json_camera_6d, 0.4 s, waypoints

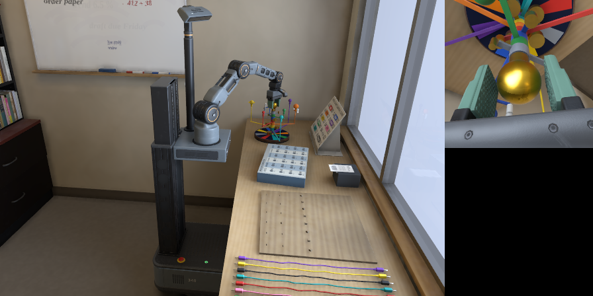R 333 -277 2308, 0 92 40, -73 27 -63, 54. Base. Camera 896, 1 -92 -40
{"arm": {"position": [0.333, -0.277, 2.308], "rotation": [0.684, 0.295, -0.667, -0.730, 0.273, -0.627], "gripper": 0.054}, "base": [0.000, 0.000, 0.000]}

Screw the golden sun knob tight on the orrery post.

{"arm": {"position": [0.333, -0.277, 2.308], "rotation": [0.995, -0.036, 0.091, 0.098, 0.404, -0.910], "gripper": 0.054}, "base": [0.000, 0.000, 0.000]}
